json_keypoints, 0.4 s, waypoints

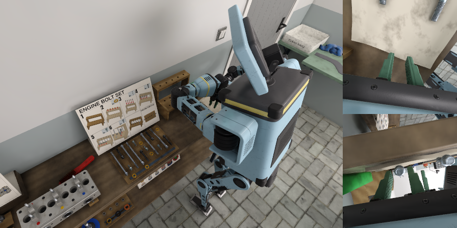R 361 -277 24, -6 90 -42, -100 -6 1, 32. L 301 -136 48, 0 -1 -100, -100 -7 0, 25. Base. Camera -87 753 1002, 42 -50 -76, -71 -70 7
{"right": {"points": [368.3, -385.2, 75.1, 386.8, -275.0, 24.2, 335.2, -278.3, 24.7]}, "left": {"points": [300.5, -134.0, 168.0, 278.2, -137.1, 48.0, 322.9, -134.1, 48.0]}, "base": [0.0, 0.0, 0.000]}

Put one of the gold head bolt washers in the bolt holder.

{"right": {"points": [370.7, -393.8, 105.4, 389.1, -283.6, 54.4, 337.5, -286.9, 54.9]}, "left": {"points": [295.6, 20.7, 211.8, 270.1, 19.3, 91.8, 321.1, 20.4, 91.8]}, "base": [0.0, 0.2, 0.000]}
